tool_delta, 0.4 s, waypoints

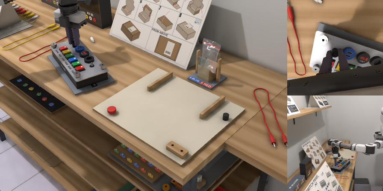R -288 664 1242, -1 100 -1, 88 0 -48, 17. Base. Camera 736, -2 60 80, 100 4 0

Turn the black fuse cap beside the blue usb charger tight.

R499500500500500501513 B500500500
